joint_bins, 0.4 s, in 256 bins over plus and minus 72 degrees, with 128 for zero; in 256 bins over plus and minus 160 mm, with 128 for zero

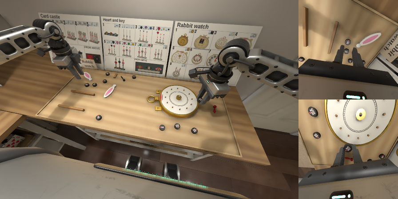R joints 73 44 -75 109 -100 97 -44, 418 -171 85, -1 0 -100, 96 28 -1, 24. L joints 78 67 -79 78 -95 89 108, 469 457 90, 0 0 -100, 99 14 0, 26. Torso joints 354. Base. Head 10 53. Camera 113 13 439, 59 10 -80, 17 -98 0

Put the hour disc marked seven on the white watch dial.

133 112 123 103 126 125 56 1 128 128 128 128 128 128 128 60 128 128 128 128 128 128
